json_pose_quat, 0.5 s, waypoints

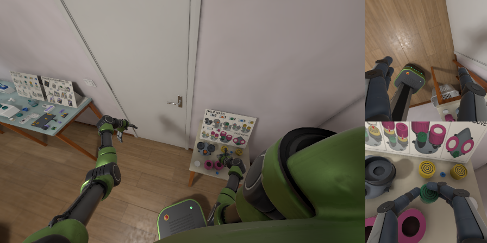R 379 -466 888, 50 -46 -74, -45 -86 23, 21, tips 0 -19 143, 12 9 143, -12 30 147. L 717 221 1031, 5 0 -100, 55 -84 3, 126, tips 0 75 145, 12 -74 147, -12 -74 147. Base. Camera 106 -23 1833, 59 -19 -79, -30 -95 0
{"right": {"position": [0.379, -0.466, 0.888], "rotation": [0.190, 0.914, -0.181, 0.311], "gripper": 0.021, "thumb": [0.000, -0.019, 0.143], "index": [0.012, 0.009, 0.143], "middle": [-0.012, 0.030, 0.147]}, "left": {"position": [0.717, 0.221, 1.031], "rotation": [0.007, 0.958, 0.285, 0.022], "gripper": 0.126, "thumb": [0.000, 0.075, 0.145], "index": [0.012, -0.074, 0.147], "middle": [-0.012, -0.074, 0.147]}, "base": [0.000, 0.000, 0.000]}

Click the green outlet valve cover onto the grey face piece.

{"right": {"position": [0.455, -0.360, 0.910], "rotation": [0.134, 0.930, -0.071, 0.334], "gripper": 0.006, "thumb": [0.000, -0.004, 0.137], "index": [0.012, 0.012, 0.144], "middle": [-0.012, 0.004, 0.138]}, "left": {"position": [0.717, 0.222, 1.031], "rotation": [0.008, 0.958, 0.285, 0.022]}, "base": [0.000, 0.000, 0.001]}
